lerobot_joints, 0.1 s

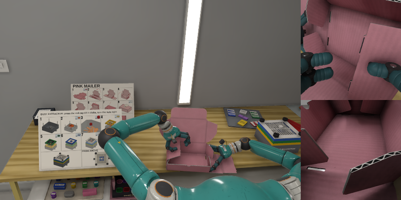R joints 72 68 -49 93 140 -52 10, 535 -104 24, 0 92 -39, 100 -1 0, 126, tips 0 -89 137, 12 87 138, -12 86 139. L joints 121 66 -83 99 120 -58 -37, 537 42 111, -1 -54 -84, 0 84 -54, 44, tips 0 30 129, 12 -31 130, -12 -31 131. Torso joints 343. Base. Camera -447 344 944, 87 -11 -48, -11 -99 3
{"right_j1.pos": 71.7, "right_j2.pos": 68.3, "right_j3.pos": -48.8, "right_j4.pos": 92.9, "right_j5.pos": 140.1, "right_j6.pos": -51.5, "right_j7.pos": 10.0, "right_grip.pos": 100, "right_thumb_x.pos": 0.0, "right_thumb_y.pos": -88.7, "right_thumb_z.pos": 137.5, "right_index_x.pos": 11.5, "right_index_y.pos": 86.8, "right_index_z.pos": 138.4, "right_middle_x.pos": -11.5, "right_middle_y.pos": 86.2, "right_middle_z.pos": 139.2, "left_j1.pos": 120.9, "left_j2.pos": 65.8, "left_j3.pos": -82.6, "left_j4.pos": 98.7, "left_j5.pos": 120.0, "left_j6.pos": -58.4, "left_j7.pos": -37.4, "left_grip.pos": 35, "left_thumb_x.pos": 0.0, "left_thumb_y.pos": 30.1, "left_thumb_z.pos": 128.7, "left_index_x.pos": 11.5, "left_index_y.pos": -31.1, "left_index_z.pos": 130.2, "left_middle_x.pos": -11.5, "left_middle_y.pos": -30.9, "left_middle_z.pos": 130.8, "t1.pos": 343.3, "forward.pos": 0.0, "left.pos": 0.0, "turn_left.pos": 0.0}

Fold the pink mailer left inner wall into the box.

{"right_j1.pos": 71.7, "right_j2.pos": 68.4, "right_j3.pos": -48.9, "right_j4.pos": 92.9, "right_j5.pos": 140.2, "right_j6.pos": -51.3, "right_j7.pos": 10.3, "right_grip.pos": 100, "right_thumb_x.pos": 0.0, "right_thumb_y.pos": -86.8, "right_thumb_z.pos": 138.8, "right_index_x.pos": 11.5, "right_index_y.pos": 87.0, "right_index_z.pos": 138.0, "right_middle_x.pos": -11.5, "right_middle_y.pos": 86.3, "right_middle_z.pos": 139.1, "left_j1.pos": 117.6, "left_j2.pos": 71.9, "left_j3.pos": -79.1, "left_j4.pos": 99.5, "left_j5.pos": 124.0, "left_j6.pos": -59.9, "left_j7.pos": -43.5, "left_grip.pos": 36, "left_thumb_x.pos": 0.0, "left_thumb_y.pos": 31.8, "left_thumb_z.pos": 130.5, "left_index_x.pos": 11.5, "left_index_y.pos": -31.2, "left_index_z.pos": 130.1, "left_middle_x.pos": -11.5, "left_middle_y.pos": -30.9, "left_middle_z.pos": 131.2, "t1.pos": 343.2, "forward.pos": 0.1, "left.pos": 0.0, "turn_left.pos": 0.0}
